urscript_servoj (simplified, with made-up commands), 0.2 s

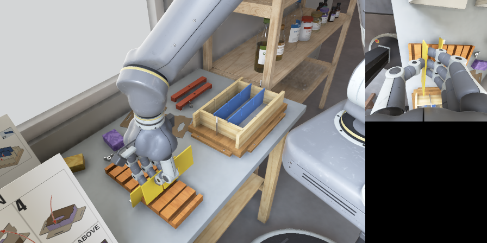R joints -82 24 -25 119 1 42 24, 312 410 159, 9 3 -100, 96 26 9, 0, tips 0 -13 175, 30 8 178, 0 9 177, -30 8 178. Torso joints 805. Camera -114 569 675, 67 -39 -62, -55 -84 -6
servoj([-1.4381, 0.4209, -0.4435, 2.0685, 0.0088, 0.7298, 0.4205])
rq_move(255)
set_thumb([0.000, -0.013, 0.175])
set_index([0.030, 0.008, 0.178])
set_middle([0.000, 0.009, 0.177])
set_ring([-0.030, 0.008, 0.178])
set_torso([0.805])

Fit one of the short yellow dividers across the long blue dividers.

servoj([-1.4401, 0.4179, -0.4465, 2.0635, -0.0007, 0.7427, 0.4210])
set_thumb([0.000, 0.004, 0.167])
set_index([0.030, -0.001, 0.174])
set_middle([0.000, 0.001, 0.174])
set_ring([-0.030, -0.003, 0.174])
